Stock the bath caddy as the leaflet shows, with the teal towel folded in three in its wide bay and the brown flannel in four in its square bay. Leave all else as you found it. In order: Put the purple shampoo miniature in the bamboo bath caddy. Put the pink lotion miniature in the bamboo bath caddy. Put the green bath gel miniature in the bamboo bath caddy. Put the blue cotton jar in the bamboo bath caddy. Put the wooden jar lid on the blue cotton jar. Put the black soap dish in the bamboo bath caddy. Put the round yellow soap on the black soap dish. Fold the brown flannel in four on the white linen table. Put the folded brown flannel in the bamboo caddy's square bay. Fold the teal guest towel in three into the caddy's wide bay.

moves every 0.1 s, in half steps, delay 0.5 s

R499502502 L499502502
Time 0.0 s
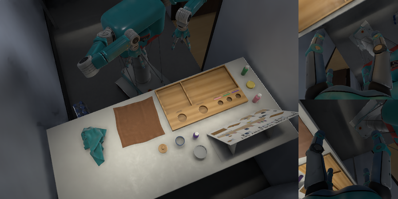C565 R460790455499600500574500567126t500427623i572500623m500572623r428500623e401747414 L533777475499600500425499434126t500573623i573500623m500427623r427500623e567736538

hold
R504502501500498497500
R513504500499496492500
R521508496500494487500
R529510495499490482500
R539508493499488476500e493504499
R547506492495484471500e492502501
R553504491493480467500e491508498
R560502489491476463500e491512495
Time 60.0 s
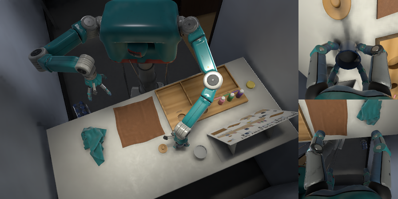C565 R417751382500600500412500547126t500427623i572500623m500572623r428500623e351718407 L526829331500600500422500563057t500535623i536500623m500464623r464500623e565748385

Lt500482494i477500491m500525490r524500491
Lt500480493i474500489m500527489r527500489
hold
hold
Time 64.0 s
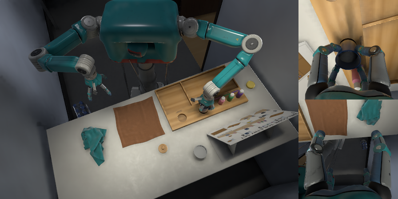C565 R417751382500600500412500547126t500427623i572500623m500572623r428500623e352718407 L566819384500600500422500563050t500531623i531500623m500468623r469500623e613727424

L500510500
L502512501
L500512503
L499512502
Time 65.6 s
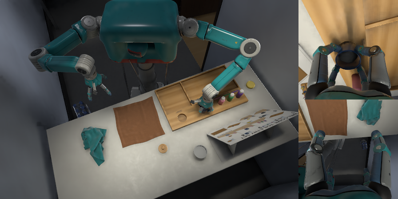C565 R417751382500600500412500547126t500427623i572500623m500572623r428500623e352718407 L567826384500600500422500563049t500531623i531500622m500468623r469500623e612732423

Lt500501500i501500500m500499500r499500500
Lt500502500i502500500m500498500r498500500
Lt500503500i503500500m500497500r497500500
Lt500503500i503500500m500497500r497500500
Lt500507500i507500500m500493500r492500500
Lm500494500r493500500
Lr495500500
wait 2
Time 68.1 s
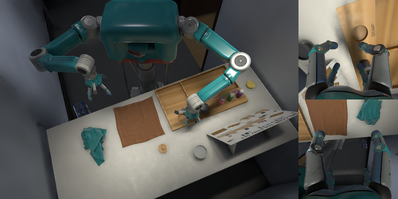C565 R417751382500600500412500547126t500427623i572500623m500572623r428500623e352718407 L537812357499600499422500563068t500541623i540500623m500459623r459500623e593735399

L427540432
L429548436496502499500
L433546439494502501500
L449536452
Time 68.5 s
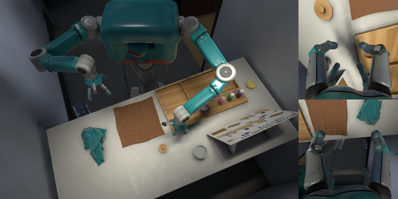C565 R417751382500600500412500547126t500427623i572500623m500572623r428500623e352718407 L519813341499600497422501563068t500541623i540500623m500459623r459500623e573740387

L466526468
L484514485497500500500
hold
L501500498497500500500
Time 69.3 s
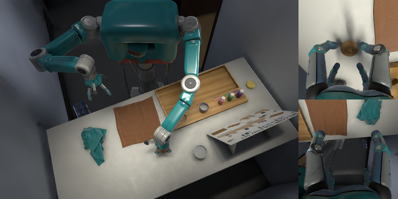C565 R417751382500600500412500547126t500427623i572500623m500572623r428500623e352718406 L499827323498600496422501563068t500541623i540500623m500459623r459500623e537750382

L502524504t500488500i488500500m500512500r512500500
L502534504t500488500m500512500r512500500
L502538504t500488500i488500500m500512500r512500500
L502528501t500498499i497500499m500503499r503500499
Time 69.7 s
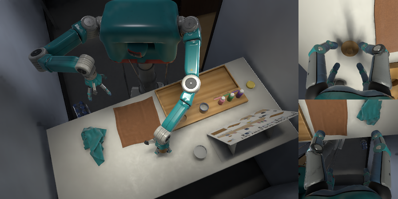C565 R417751382500600500412500547126t500427623i572500623m500572623r428500623e352718406 L499827323498600495422502563068t500541623i540500623m500459623r459500623e538750382

L502518501t500492497i489500496m500512496r512500496
Lt500498500i498500500m500503500r503500500
Lt500493499i492500498m500509498r509500498
Lt500501502i502500502m500499502r499500502
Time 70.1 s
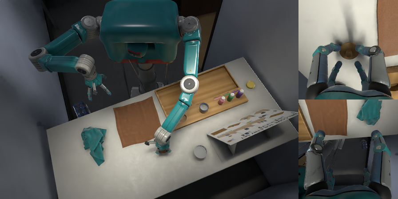C565 R417751382500600500412500547126t500427623i572500623m500572623r428500623e352718407 L500833323498600495422502563044t500528623i529500623m500471623r470500623e535754384

Lt500498499i496500499m500504499r504500499
Lt500499501i501500502m500500502r500500502
Lt500497501i498500502m500503501r503500501
Lt500497501m500503501r503500501
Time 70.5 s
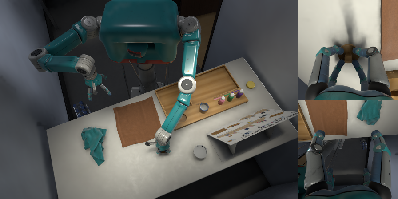C565 R417751382500600500412500547126t500427623i572500623m500572623r428500623e352718407 L500836323498600495422502563033t500523622i523500621m500477622r477500622e533755384

L499502502t500496500i496500500m500505500r504500500
Lt500495500i494500500m500505500r505500500
Lt500495500i494500500m500505500r505500500
Lt500495500i494500500m500505500r505500500
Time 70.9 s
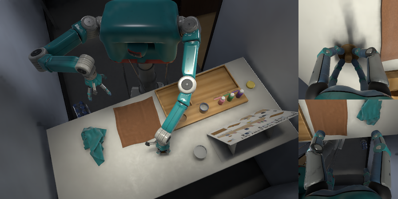C565 R417751382500600500412500547126t500427623i572500623m500572623r428500623e352718407 L500836323498600495422502563028t500521623i522500622m500479623r479500623e534755384

Lt500495500i494500500m500505500r505500500
Lt500499500i494500500m500501500r501500500
Lt500496498i494500497m500507497r505500498
Lt500489494i485500491m500517491r515500492
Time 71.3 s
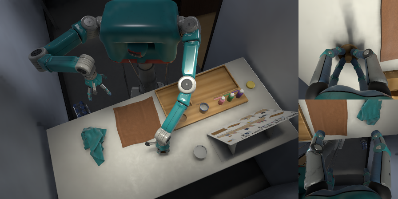C565 R417751382500600500412500547126t500427623i572500623m500572623r428500623e352718407 L500836323498600495422502563018t500516623i518500624m500484623r484500623e533755384

Lt500484490i478500484m500524484r523500485
Lt500487493i482500489m500519488r519500489
hold
Lr518500490
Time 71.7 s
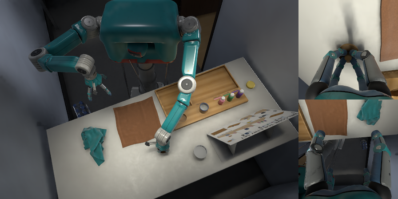C565 R417751382500600500412500547126t500427623i572500623m500572623r428500623e352718407 L500835323498600495422502563014t500514624i513500625m500486624r486500624e533755384

hold
hold
L502484501
L500464503t500487492i481500488m500520488r519500488
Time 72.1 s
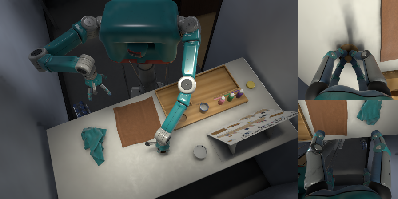C565 R417751382500600500412500547126t500427623i572500623m500572623r428500623e352718407 L500836323498600495422502563011t500512623i512500623m500487623r487500623e533755384

L503440505i481500489
L508426512
L524428527t500486492i480500488m499521487r520500488
L542442544503500500500i480500487m499522487r521500487
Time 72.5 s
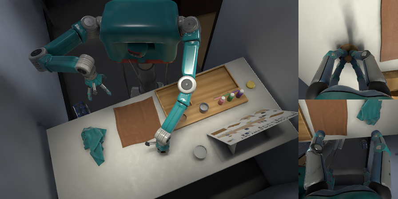C565 R417751382500600500412500547126t500427623i572500623m500572623r428500623e352718407 L500835323498600495422502563011t500512623i512500623m500487623r487500623e533755384

L560462556t500484490i477500485m499524484r523500485
L570478566t500483490i476500484m499525483r524500484
L574492571503500500500m499525483
L574500571m499525484
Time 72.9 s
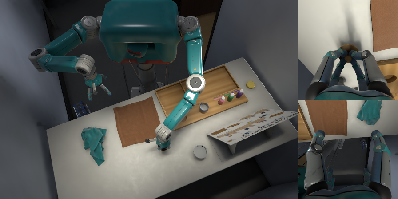C565 R417751382500600500412500547126t500427623i572500623m500572623r428500623e352718407 L501821325498600494422502563011t500512623i512500623m500488623r487500623e543748382

L575504572m499525484
L576502571503500500500
L575504570
L574504571
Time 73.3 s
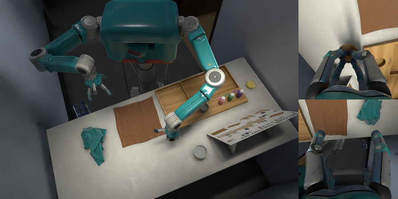C565 R417751382500600500412500547126t500427623i572500623m500572623r428500623e352718407 L515813337499600495422502563011t500512623i512500623m500488623r488500622e566740384

L574502571502498501500
L575502570
L575502570
L575502570503500500500
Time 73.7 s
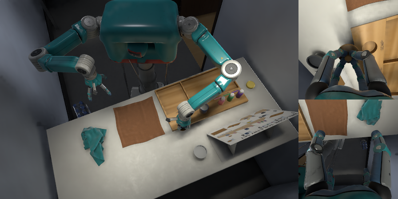C565 R417751382500600500412500547126t500427623i572500623m500572623r428500623e352718407 L531813352499600495423502563011t500512623i512500623m500488623r488500622e585737393

L572502567
L567502563
L553502549
L534502532
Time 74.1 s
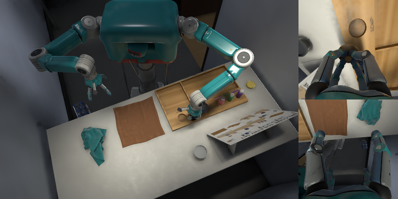C565 R417751382500600500412500547126t500427623i572500623m500572623r428500623e352718407 L548813367499600496422502563011t500512623i512500623m500488623r488500622e601733407

L516502515m499525484
L505502504m499525484
Lm499525484
Lm499525484
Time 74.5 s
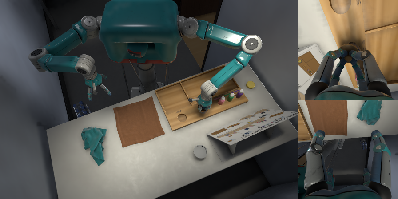C565 R417751383500600500412500547126t500427623i572500623m500572623r428500623e352718407 L564813382499600496422502563011t500512623i512500623m500488623r488500622e613725425

Lm499525484
L502506501m499525484
L502510501m499525484
L502512504m498525484
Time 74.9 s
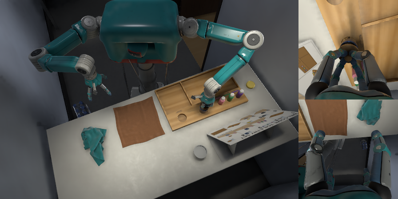C565 R417751382500600500412500547126t500427623i572500623m500572623r428500623e352718407 L566813384499600497422501563011t500512623i512500623m500488623r488500622e614724427

L502512504m498525484
L502512501m498525484
L502510501m498525484
L500510503m498525484
L499512502m498525484
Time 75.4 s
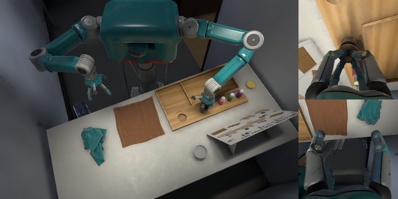C565 R417751382500600500412500547126t500427623i572500623m500572623r428500623e352718407 L567814384499600497422501563011t500512623i512500623m500488623r488500622e614724427

L500512500m498525484
L500512500m498525484
L500512503m498525484
L500512503m498525484
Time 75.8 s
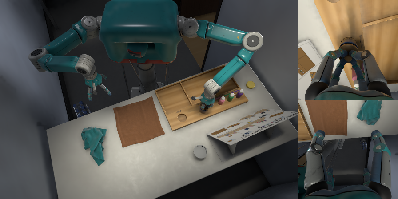C565 R417751382500600500412500547126t500427623i572500623m500572623r428500623e352718407 L567816384499600497422501563011t500512623i512500623m500488623r488500622e614725427

L500510500m498525484
L502502501m498525484
Lm498525484
L500502500m498525484
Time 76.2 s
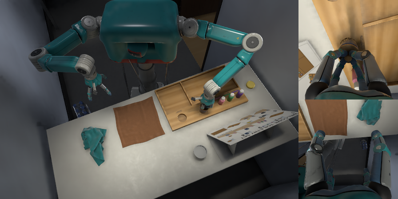C565 R417751382500600500412500547126t500427623i572500623m500572623r428500623e352718407 L567818384499600497422501563011t500512623i512500623m500488623r488500622e613727426

Lm498525484
Lm498525484
Lm498525484
Lt500490495i486500492m499515492r514500492
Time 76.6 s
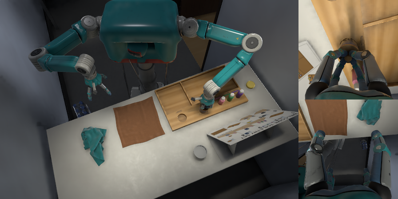C565 R417751382500600500412500547126t500427623i572500623m500572623r428500623e352718407 L567819384499600497422501563011t500512623i512500623m500488623r488500622e613727426

Lt500499500i499500500m500502500r502500500
Lt500501500i501500500m500499500r499500500
Lt500502500i502500500m500498500r498500500
Lt500503499i503500499m500497499r497500499
Lt500507499i507500499m500493499r493500499
Lt500508500i507500500m500492500r492500500
Lr495500501
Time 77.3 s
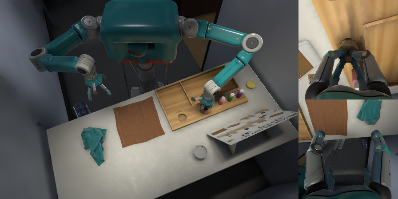C565 R417751383500600500412500547126t500427623i572500623m500572623r428500623e352718407 L567819384499600497422501563014t500514623i514500624m500486624r486500623e613727426

Lm500497501
Lm500499500
Lr498500501
hold
Lt500499500
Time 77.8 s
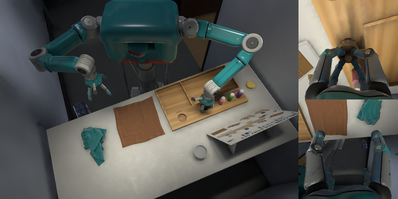C565 R417751382500600500412500547126t500427623i572500623m500572623r428500623e352718407 L567819384499600497422501563025t500520622i519500623m500481623r481500622e613727426

hold
Lr497500501
L499496502t500508500i509500500m500492500r488500501
L498482499t500517500i517500500m500484500r477500500
L493470487t500523500i524500500m500477500r474500499
L481466462t500526500i527500500m500473500r475500499
L470472438497500500500
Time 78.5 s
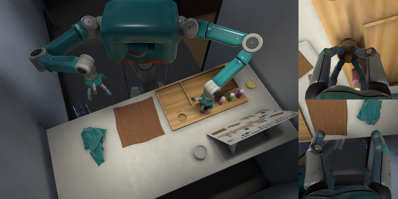C565 R417751382500600500412500547126t500427623i572500623m500572623r428500623e352718407 L567819384499600497422501563030t500522623i521500623m500478623r479500623e613727426

L459488419r491500500
L455498408497500498500
L455500406496500499500
L461500405496500499500
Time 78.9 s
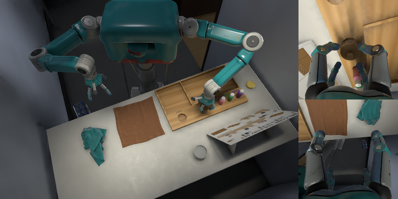C565 R417751383500600500412500547126t500427623i572500623m500572623r428500623e352718407 L566814382499600497422502563067t500541623i540500624m500461623r457500623e613725426

L473500402496502499500m500499500e449514442
L487500400496502499500
L500498398496500499500
L507500398496500499500
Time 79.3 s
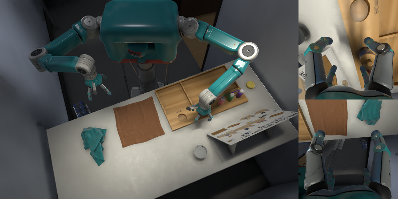C565 R417751382500600500412500547126t500427623i572500623m500572623r428500623e352718407 L557811363500600495422503563097t500555623i555500623m500445623r445500623e607730414

L510502398493500499500
L509514408
L508536425496500499500
L507550449
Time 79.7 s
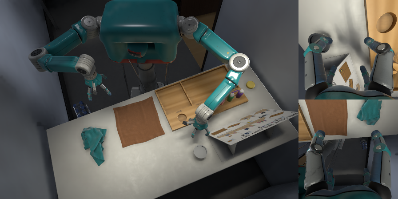C565 R417751382500600500412500547126t500427623i572500623m500572623r428500623e352718407 L552811338500600493422504563097t500555623i555500623m500445623r445500623e592735398

L506548474497500498500
L503534490
L501518498
hold
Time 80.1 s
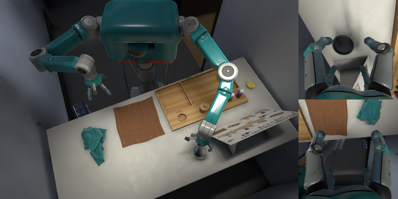C565 R417751382500600500412500547126t500427623i572500623m500572623r428500623e352718407 L554814320500600491422506563098t500555623i555500623m500445623r445500623e581739391

hold
hold
L502518504
L502532507
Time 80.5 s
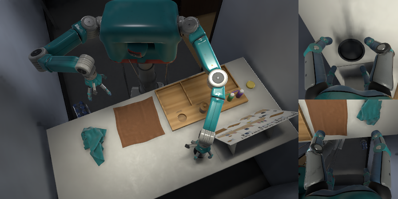C565 R417751382500600500412500547126t500427623i572500623m500572623r428500623e352718407 L555823315501600490422507563098t500555623i555500623m500445623r445500623e570746387

L502536507
L502528504
L500516503
hold
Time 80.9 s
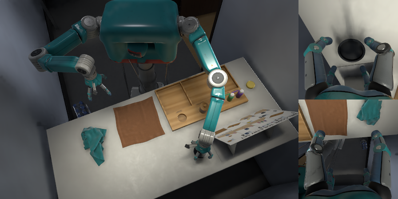C565 R417751382500600500412500547126t500427623i572500623m500572623r428500623e352718407 L555823315501599490422507563098t500555623i555500623m500444623r445500623e570746387

hold
Lt500495500i496500500m500504500r504500500
Li495500500m500505500r505500500
Li495500500m500505500r505500500
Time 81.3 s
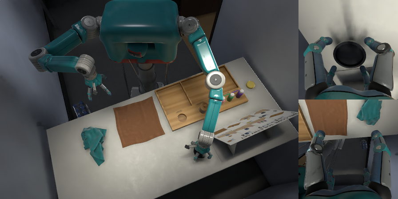C565 R417751382500600500412500547126t500427623i572500623m500572623r428500623e352718407 L555830316501599490422507563098t500555623i555500623m500445623r445500623e568750387

Lt500498500i495500500m500505500r505500500
Li495500500m500505500r505500500
Lt500498500i495500500m500505500r505500500
Lt500497500i495500500m500505500r505500500
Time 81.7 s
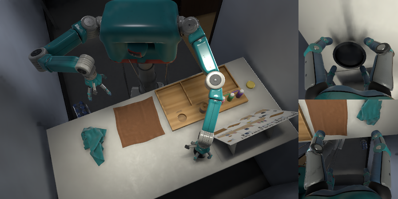C565 R417751382500600500412500547126t500427623i572500623m500572623r428500623e352718407 L555830316501599490422507563093t500553623i554500623m500446623r446500623e568750387

Lt500497500i495500500m500505500r500500501
Lt500496500i495500500m500505500r499500500
Lt500495500i495500500m500501500
Lt500495500i501500500m500499500
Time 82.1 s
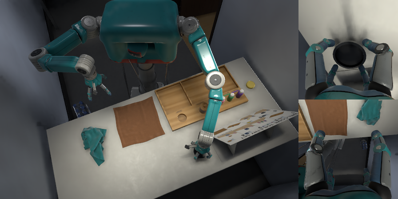C565 R417751382500600500412500547126t500427623i572500623m500572623r428500623e352718407 L555830316501599490422507563085t500550623i548500623m500452623r452500623e568750387

Lt500498500i496500500m500505500r504500500
Lt500494499i489500498m500513498r512500499
Lt500489498i481500496m500520496r518500497
Lt500488498m500520496
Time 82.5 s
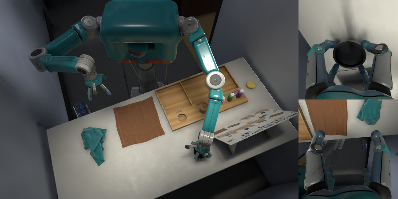C565 R417751382500600500412500547126t500427623i572500623m500572623r428500623e352718407 L555830316501599490422507563077t500546623i543500623m500456623r452500624e568750387

Lr517500498
Lt500487498i483500497m500517497r519500497
hold
hold
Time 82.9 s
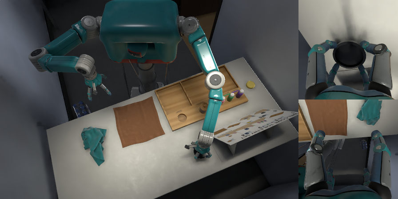C565 R417751382500600500412500547126t500427623i572500623m500572623r428500623e352718407 L555830316501599490422507563075t500545623i542500623m500457623r454500623e568750387

L499492507
L497474513
L489458530
L482456555502500501500
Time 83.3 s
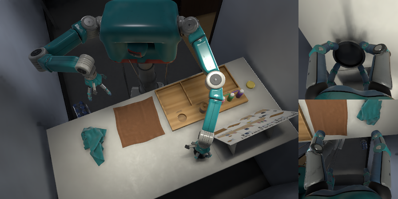C565 R417751382500600500412500547126t500427623i572500623m500572623r428500623e352718407 L555830316501599489422508562069t500543623i538500623m500461622r456500623e568750387

L475468580
L468484595503500500500
L465494602504500501500
L464498604504500501500
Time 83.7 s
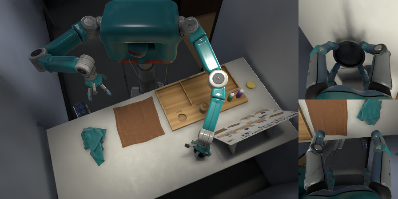C565 R417751382500600500412500547126t500427623i572500623m500572623r428500623e352718407 L554825319501599490422507563069t500543623i538500623m500461623r456500623e575746389

L465502602
L465502602503500500500
L466502601
L468500595504500501500
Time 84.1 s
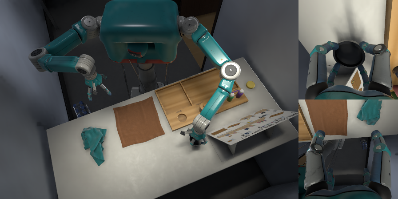C565 R417751382500600500412500547126t500427623i572500623m500572623r428500623e352718407 L547820337501600491422506563069t500543623i538500623m500461623r456500623e588740396

L476500573
L483502548
L491500524
hold
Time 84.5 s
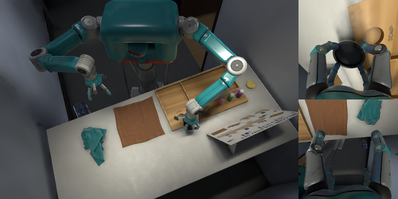C565 R417751382500600500412500547126t500427623i572500623m500572623r428500623e352718406 L540819357501600492422506563069t500543623i538500623m500461623r456500623e594739400

L500500503
hold
L499500502
L496502499
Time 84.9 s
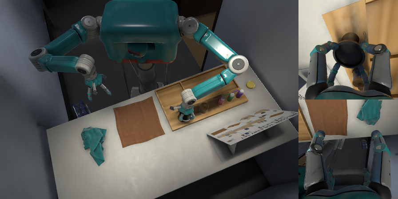C565 R417751382500600500412500547126t500427623i572500623m500572623r428500623e352718406 L535819371500600493422505563069t500543623i538500623m500460623r456500623e596739403

L491502498
L488504498
L488504498
L490504500
